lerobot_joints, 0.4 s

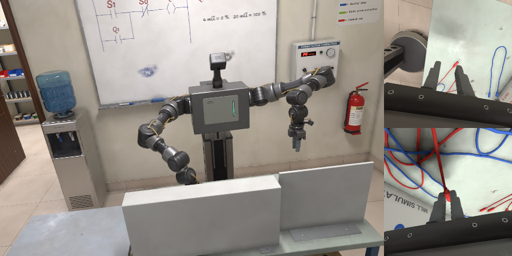R joints 86 31 -106 79 -45 11 70, 633 -166 64, 15 45 -88, -95 32 0, 11. L joints 128 54 -127 131 -72 13 72, 400 360 212, 0 0 -100, 100 0 0, 30. Torso joints 737. Base. Camera 1724 -261 960, -92 4 -39, 8 99 -9
{"right_j1.pos": 86.2, "right_j2.pos": 31.0, "right_j3.pos": -106.3, "right_j4.pos": 79.0, "right_j5.pos": -44.9, "right_j6.pos": 10.6, "right_j7.pos": 69.7, "right_grip.pos": 10, "left_j1.pos": 128.2, "left_j2.pos": 53.9, "left_j3.pos": -127.0, "left_j4.pos": 131.2, "left_j5.pos": -72.4, "left_j6.pos": 13.2, "left_j7.pos": 72.2, "left_grip.pos": 27, "t1.pos": 736.8, "forward.pos": 0.0, "left.pos": 0.0, "turn_left.pos": 0.0}

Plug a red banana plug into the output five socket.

{"right_j1.pos": 92.6, "right_j2.pos": 43.2, "right_j3.pos": -102.6, "right_j4.pos": 89.2, "right_j5.pos": -51.7, "right_j6.pos": 0.3, "right_j7.pos": 93.2, "right_grip.pos": 0, "left_j1.pos": 128.0, "left_j2.pos": 53.9, "left_j3.pos": -127.0, "left_j4.pos": 131.2, "left_j5.pos": -72.3, "left_j6.pos": 13.0, "left_j7.pos": 72.2, "left_grip.pos": 27, "t1.pos": 738.0, "forward.pos": 0.0, "left.pos": 0.0, "turn_left.pos": 0.0}
